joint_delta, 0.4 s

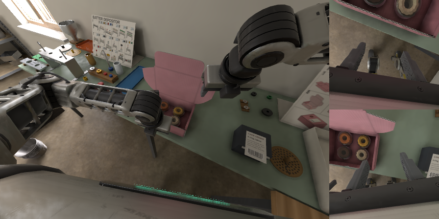R joints 109 38 -102 129 78 -83 87, 393 -109 274, 41 -3 -91, 9 -99 7, 62. L joints 64 33 -89 131 52 -93 87, 312 71 121, 21 -4 -98, -16 -99 0, 72. Torso joints 474. Base. Head 9 54. Camera 112 11 537, 58 9 -81, 15 -99 0

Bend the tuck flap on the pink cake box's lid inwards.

R514464515389558507292508 L528560494490534582279495 T499 B500500500
